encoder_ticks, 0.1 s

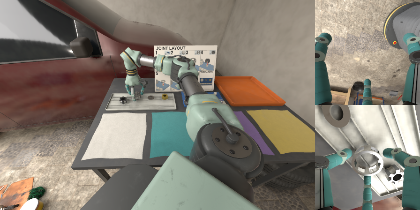R joints 89 55 -88 70 -127 111 93, 556 -451 33, 0 0 -100, 39 92 0, 70, tips 0 -43 147, 37 21 147, -37 22 146. L joints -13 113 25 123 -99 104 -83, 336 391 170, 0 0 -100, 0 -100 0, 142, tips 0 82 147, 71 -41 147, -71 -41 147. Torso joints 246. Base. Head -52 42. Camera 76 -66 488, 46 -58 -67, -79 -62 0
3058,2668,1051,2847,601,3308,3102,70,0,-43,147,37,21,147,-37,22,146,1899,3331,2328,3448,926,3233,1105,142,0,82,147,71,-41,147,-71,-41,147,246,0,0,2048,1457,2526

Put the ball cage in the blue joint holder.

3058,2668,1051,2847,601,3308,3102,61,0,-38,147,32,18,147,-34,20,146,1900,3331,2328,3448,926,3233,1104,142,0,82,147,71,-41,147,-71,-41,147,246,0,0,2048,1457,2526
